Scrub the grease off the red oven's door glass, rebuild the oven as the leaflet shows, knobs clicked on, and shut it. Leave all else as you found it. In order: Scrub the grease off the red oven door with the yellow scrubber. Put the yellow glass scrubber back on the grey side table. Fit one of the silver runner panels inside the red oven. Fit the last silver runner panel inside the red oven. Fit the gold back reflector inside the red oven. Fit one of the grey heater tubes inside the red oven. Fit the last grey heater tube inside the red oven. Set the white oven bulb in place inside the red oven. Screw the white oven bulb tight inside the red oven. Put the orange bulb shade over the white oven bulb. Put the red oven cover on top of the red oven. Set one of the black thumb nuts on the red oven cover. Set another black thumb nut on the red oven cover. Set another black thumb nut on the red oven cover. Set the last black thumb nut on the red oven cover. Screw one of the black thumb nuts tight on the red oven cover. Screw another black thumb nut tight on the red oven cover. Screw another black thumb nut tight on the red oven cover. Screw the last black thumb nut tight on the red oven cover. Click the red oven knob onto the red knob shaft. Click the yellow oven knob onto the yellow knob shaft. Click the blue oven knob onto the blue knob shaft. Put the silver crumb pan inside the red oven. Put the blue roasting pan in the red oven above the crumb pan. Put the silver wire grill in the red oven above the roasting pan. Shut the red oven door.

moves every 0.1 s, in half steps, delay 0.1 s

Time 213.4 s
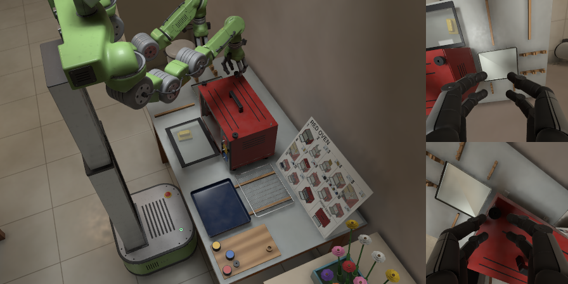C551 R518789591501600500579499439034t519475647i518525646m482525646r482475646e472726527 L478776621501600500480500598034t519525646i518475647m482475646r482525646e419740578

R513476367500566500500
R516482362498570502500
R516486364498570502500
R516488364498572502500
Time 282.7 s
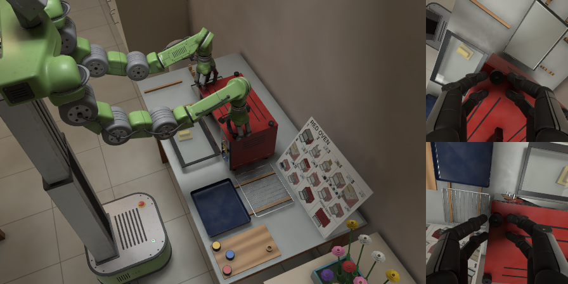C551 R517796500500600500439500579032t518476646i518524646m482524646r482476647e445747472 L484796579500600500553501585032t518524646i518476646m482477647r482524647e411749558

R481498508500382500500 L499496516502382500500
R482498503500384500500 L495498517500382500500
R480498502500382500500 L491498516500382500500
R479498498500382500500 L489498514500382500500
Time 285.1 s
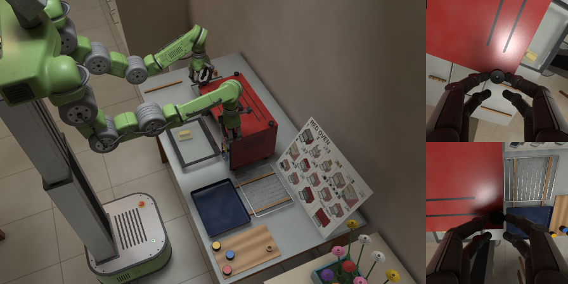C551 R509796496500600500531500405022t518482647i518520647m482517646r482483647e437738468 L477796585500600500422500437023t518519646i518480646m482483647r482518647e407756561

R497498517500614500500t500511495i500483493m500486494r500515493 L513498506500614500500t500495498i500509497m500508497r500492497
R501498516500618498500t500512495i500482493m500486494r500514494 L515498503500618500500t500489496i500518493m500516493r500484493
R505498515500616498500t500513494i500481491m500490495r500510495 L514498497500616498500t500485493i500523490m500520490r500479490
R507498513500616500500t500514494i500480491m500491496r500508496 L513496493500616498500t500485494i500521491m500514493r500486493
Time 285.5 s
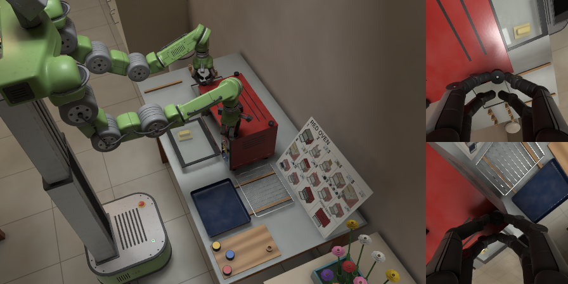C551 R510796500500600500451500413019t518483646i518518646m482506642r482494642e438741470 L481796586499600500401500514019t519518646i518483646m482494642r482507642e410753561

R508496509500618500500t500516494i500478491m500489496r500511496 L511496492500618500500t500484494i500522491m500512495r500488495
R511496506500618500500 L510496488500618500500i500523490
R513496502500618500500 L505496485500616498500
R512498500500618500500 L503496483500618498500
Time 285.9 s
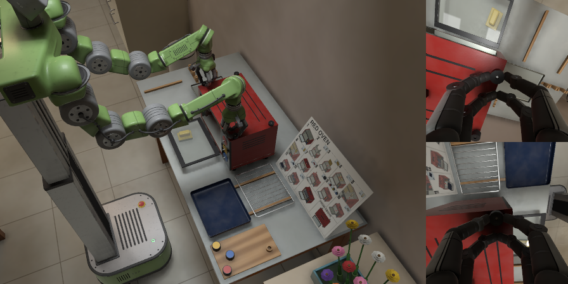C551 R513796502500600500402500480018t518482646i518517646m482506643r482495642e441743472 L484796584500600500446500584019t519517646i518483646m482495643r482506643e412751561

R511498496500618500500t501515494i500481493m500491496r500509496 L499496482500618500500t500486494i500521491m500510495r500490495
R511498492500618500500t501514494i500483493m500493496r500507496 L497496482500618500500t500487495i500520492m500509496r500491496
R508498488500620500500t501514495i500485494m500494497r500506497 L493496483500618500500i500519493m500508497r500492497
R505498485500618500500t500513495i500486494m500495497r500505497 L487496484500618500500t499488496i500518493m500507497r500493497
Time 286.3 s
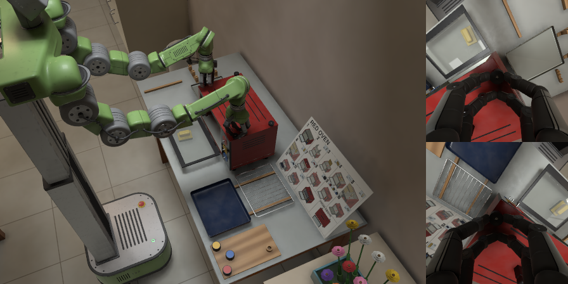C551 R516796501500600500421500561018t518482646i518516646m482506643r482495643e444745473 L485796580500600500529500596019t519517646i518482646m482494643r482506643e411750559

R503498483500618500500i500486495m500495498r500504498 L485496487500618498500t499489496
R499498482500618500500t500512495m500496498 L482498489500618498500t500490496i500517493m500506497r500494497
R494498481500618500500 L480498492500618500500t500491497i500515495m500504498r500496498
R490498482500618500500 L479496496500618500500t500492497i500514495m500503499r500497499
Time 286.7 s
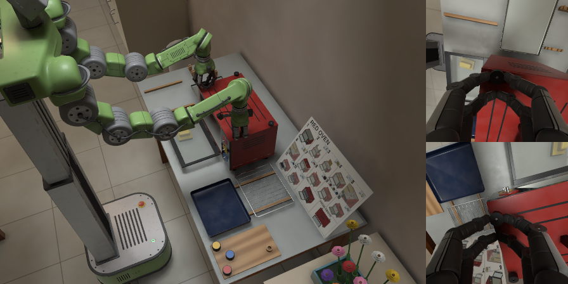C551 R518796498500600500495500600019t517482646i518517646m482507643r482494642e446747471 L482796577500600500592500540019t518517646i518482646m482494643r482506643e409750557

R487498484500618502500 L480498500500618500500i500513495
R485498485500618502500t501513496i499484494m500494498r500505498 L478498504500618500500t500492497m500502499r500498499
R481498487500618500500 L479496508500618500500i500513496
R480498492500618500500i499483493m500494497 L482498512500618500500t500493497i500512496m500502499r500498499
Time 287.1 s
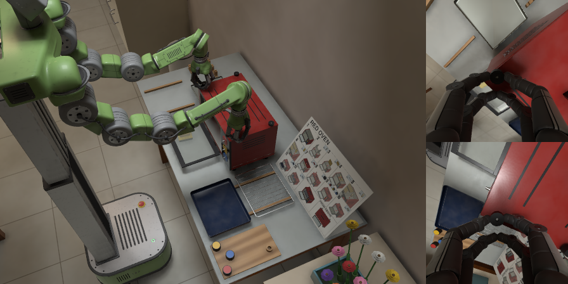C551 R516796494500600500573500568019t517483646i518518647m482507643r482494643e445750470 L478796577500600500590500456020t519518647i518482647m482494643r482507643e405749557

R478498494500618500500t502511496i499484494m500496498r500504498 L486498511500618500500t499491497i500513496m500503499r500497499
R480498494500618500500t501509496i499487495m500499499r500501499 L486498511500616500500i501511496
R480498494500620500500t501505498i499490497m500502501r500499501 L488498513500618500500i501510497m500502499r500498499
R482498491498612500500t500502499i498492497m500503501r500497501 L490500512500610500500i501510496m500503498r500497498
